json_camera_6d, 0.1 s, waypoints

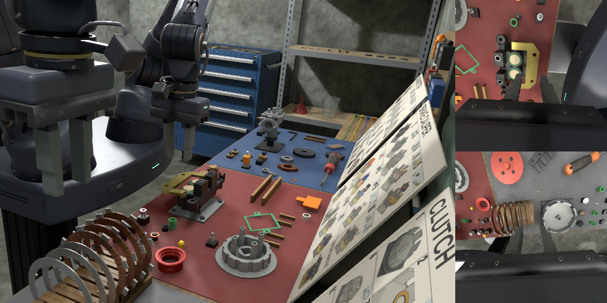R -175 28 431, -8 94 34, -41 28 -87, 30. L -103 2 827, -8 94 34, -91 -21 36, 34. Base. Camera 411, 8 -94 -34
{"right": {"position": [-0.175, 0.028, 0.431], "rotation": [0.911, 0.206, -0.358, -0.406, 0.284, -0.869], "gripper": 0.030}, "left": {"position": [-0.103, 0.002, 0.827], "rotation": [-0.407, 0.281, -0.869, -0.910, -0.205, 0.359], "gripper": 0.034}, "base": [0.000, 0.000, 0.000]}

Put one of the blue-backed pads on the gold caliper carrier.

{"right": {"position": [-0.174, 0.029, 0.431], "rotation": [0.914, 0.202, -0.351, -0.398, 0.286, -0.872], "gripper": 0.030}, "left": {"position": [-0.102, -0.008, 0.823], "rotation": [-0.398, 0.282, -0.873, -0.914, -0.204, 0.351], "gripper": 0.034}, "base": [0.001, 0.000, 0.000]}
